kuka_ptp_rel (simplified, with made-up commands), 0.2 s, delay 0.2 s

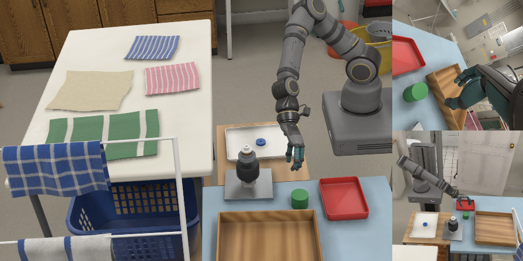R joints 20 41 76 112 -4 19 -68, 334 391 157, 19 26 -95, -27 94 21, 40, tips 13 13 104, 18 65 105, 3 67 105. Torso joints 575. Base. Camera 467 1647 1221, 8 -80 -59, -99 -3 -10

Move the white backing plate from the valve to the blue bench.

PTP_REL {A1 -4.56, A2 -0.91, A3 -6.62, A4 -9.67, A5 -0.36, A6 11.32, A7 4.56}
GRIP(44.4)
